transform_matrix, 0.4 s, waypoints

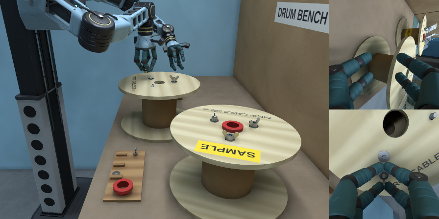R 394 -31 1028, 0 0 -100, -48 -88 0, 0, tips 19 -7 131, 19 6 131, -19 7 131, -19 -7 130. L 521 152 1004, 32 -78 -54, 10 -54 84, 38, tips 19 27 131, 19 -27 131, -19 -27 131, -19 27 131. Base. Camera 571 -1084 1299, -9 91 -40, 100 10 0
right matrix: 0.877 -0.481 0.003 0.394 -0.481 -0.877 0.000 -0.031 0.003 -0.002 -1.000 1.028; gripper: 0.000; thumb: 0.019 -0.007 0.131; index: 0.019 0.006 0.131; middle: -0.019 0.007 0.131; ring: -0.019 -0.007 0.130
left matrix: 0.943 0.100 0.317 0.521 0.319 -0.539 -0.779 0.152 0.093 0.836 -0.540 1.004; gripper: 0.038; thumb: 0.019 0.027 0.131; index: 0.019 -0.027 0.131; middle: -0.019 -0.027 0.131; ring: -0.019 0.027 0.131
base: 0.000 0.000 0.000

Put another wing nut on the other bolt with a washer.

right matrix: 0.874 -0.485 0.002 0.414 -0.485 -0.874 0.001 -0.042 0.002 -0.002 -1.000 1.019; thumb: 0.019 0.006 0.124; index: 0.019 -0.014 0.120; middle: -0.019 -0.012 0.121; ring: -0.019 0.010 0.122
left matrix: 0.943 0.102 0.317 0.521 0.320 -0.535 -0.782 0.152 0.089 0.839 -0.537 1.004; thumb: 0.019 0.028 0.131; index: 0.019 -0.028 0.131; middle: -0.019 -0.028 0.130
base: -0.001 0.000 0.000
